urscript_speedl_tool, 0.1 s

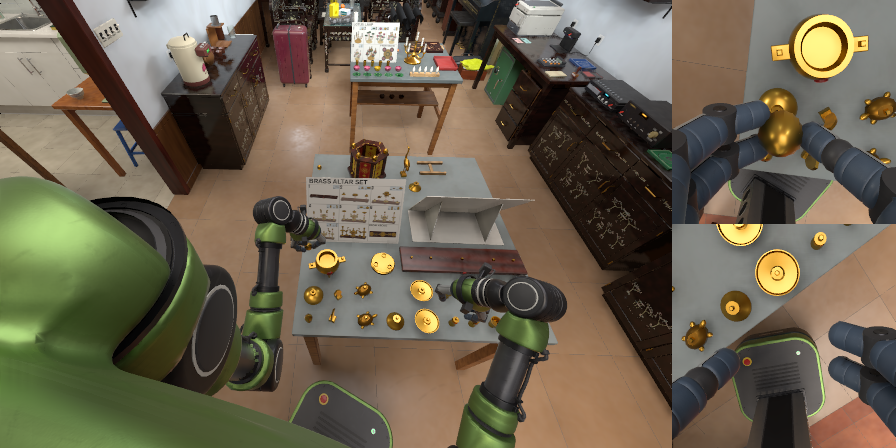R 318 673 246, 10 98 14, 84 -1 -55, 53, tips 0 -36 145, 12 35 146, -12 34 146. L -87 724 462, 0 99 17, 100 -1 3, 16, tips 0 17 145, 12 -17 146, -12 -16 147. Base. Head 28 53. Camera 1820, 0 80 61, 100 0 0

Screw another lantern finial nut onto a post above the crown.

speedl(in_tool([0.017, 0.021, 0.013, 0.02, -0.01, 0.00]), a=5) # right
rq_move(147) # right
set_thumb([0.000, 0.000, 0.000]) # right
set_index([0.000, 0.000, 0.000]) # right
set_middle([0.000, 0.000, 0.000]) # right
speedl(in_tool([0.003, 0.027, 0.001, 0.03, -0.01, 0.01]), a=5) # left
rq_move(252) # left
set_thumb([0.000, 0.000, 0.000]) # left
set_index([0.000, 0.000, 0.000]) # left
set_middle([0.000, 0.000, 0.000]) # left
set_base([-0.021, 0.073, -0.06])
set_head([0.00, 0.00])
